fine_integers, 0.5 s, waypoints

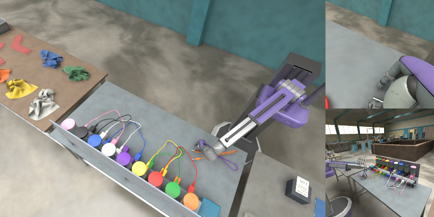R 598 -377 15, 13 -39 -91, -98 -18 -7, 9, tips 15 28 122, 15 67 123, 7 36 86, -9 31 78, -18 32 70. Base. Camera 1222 -362 1309, -50 -26 -83, -54 84 6
59793,-37708,1492,21923,-18572,5346,888,1508,2770,12162,1510,6692,12280,650,3623,8636,-863,3113,7805,-1846,3192,7041,0,0,0

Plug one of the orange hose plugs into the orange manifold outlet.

58320,-36861,1497,21930,-18584,5335,924,1472,2743,12162,1500,6696,12288,651,3638,8601,-858,3090,7666,-1765,3260,7011,-2,16,0
